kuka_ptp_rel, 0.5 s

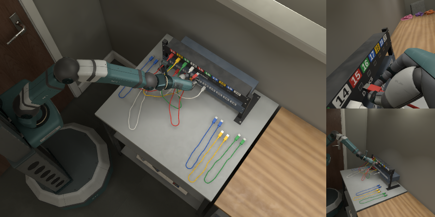R joints 32 38 90 -13 68, 716 -374 1010, 83 13 -54, 17 -99 1, 3, tips 16 34 124, 16 59 125, 6 45 63. Torso joints 573. Base. Camera 111 -866 2480, 25 29 -92, 75 -67 -1

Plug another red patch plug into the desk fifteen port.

PTP_REL {A1 -0.14, A2 0.55, A3 -1.52, A4 1.55, A5 -2.14}
GRIP(0.0)
